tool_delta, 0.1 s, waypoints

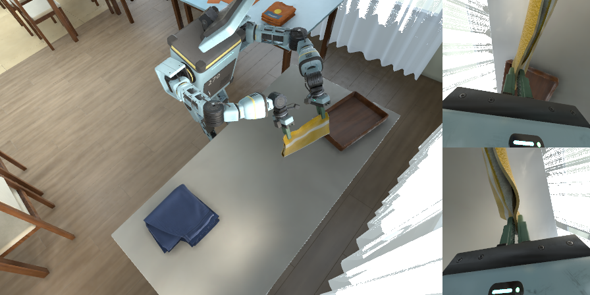R 211 1178 782, 27 86 -43, 46 -51 -73, 8. L 401 1178 896, 26 86 -44, -46 51 73, 7. Base. Camera 1404, -9 84 53, 99 11 0

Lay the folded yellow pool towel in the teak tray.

R523531512495498504499 L477461515504501503498 B500500500
